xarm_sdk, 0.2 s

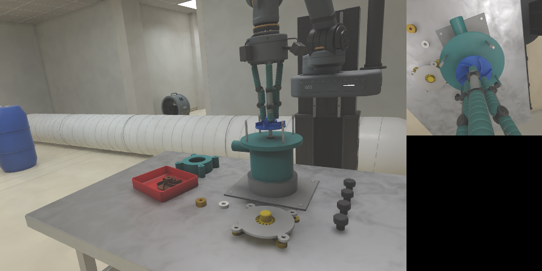R 520 -48 974, -1 1 -100, -91 -41 0, 21. Camera 1204 192 1104, -81 -54 -23, -54 84 -9
arm.set_servo_cartesian([520.3, -48.3, 973.7, 179.8, 0.4, -65.9])
arm.set_gripper_position(142)

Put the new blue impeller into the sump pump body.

arm.set_servo_cartesian([520.5, -48.2, 968.7, 179.9, 0.4, -65.9])
arm.set_gripper_position(79)
